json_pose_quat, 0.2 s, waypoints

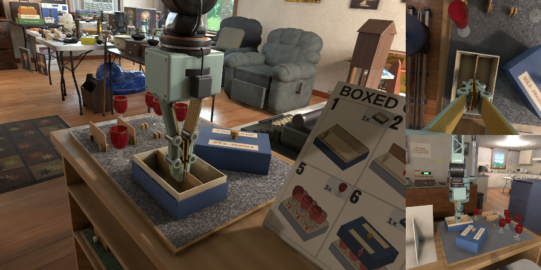R 838 -300 859, 1 0 -100, 100 -3 1, 1. Base. Camera 514 -716 1169, 62 68 -40, 76 -65 7
{"arm": {"position": [0.838, -0.300, 0.859], "rotation": [0.002, 0.718, 0.696, 0.002], "gripper": 0.001}, "base": [0.000, 0.000, 0.000]}

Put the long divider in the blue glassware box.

{"arm": {"rotation": [0.000, 0.718, 0.696, 0.005], "gripper": 0.015}}
